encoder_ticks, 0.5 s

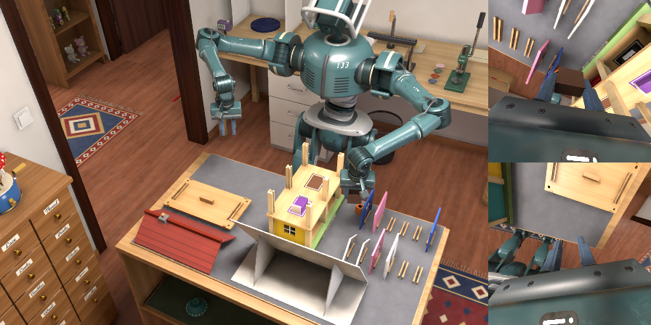R joints 121 52 -117 104 -73 84 17, 448 -259 286, 0 0 -100, 49 -87 0, 30. L joints 101 46 -111 86 -71 84 57, 479 260 194, -20 -7 -98, 35 -94 0, 47. Torso joints 488. Base. Camera 1702 602 1419, -64 -41 -65, -49 87 -6
3421,2644,719,3234,1223,3005,2240,30,3195,2571,786,3025,1240,3008,2693,47,488,0,0,2048

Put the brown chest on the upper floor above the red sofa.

3421,2645,719,3234,1223,3005,2240,30,3219,2580,803,3105,1214,3058,2536,39,488,0,0,2048
